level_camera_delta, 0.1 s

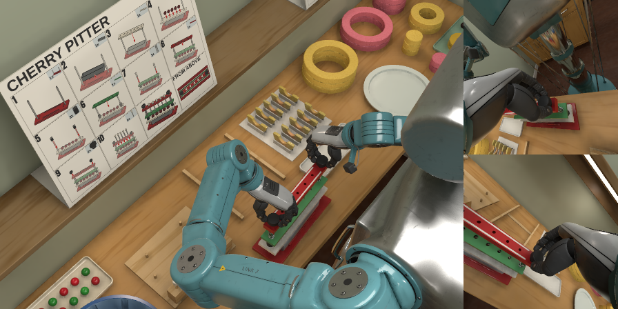R 217 1203 837, 0 100 0, -74 0 68, 22, tips 12 27 124, 25 63 125, 6 65 125. L 94 1203 676, 1 100 0, -99 1 14, 22, tips 16 -27 124, 24 -64 126, 7 -64 125. Base. Camera 1383, 0 82 58, 100 0 0

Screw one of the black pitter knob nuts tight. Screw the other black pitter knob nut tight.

R501500500500498500501t500499500i500501500m500501500 L500500500500497500501t500501500i500499500m500499500 B500500500
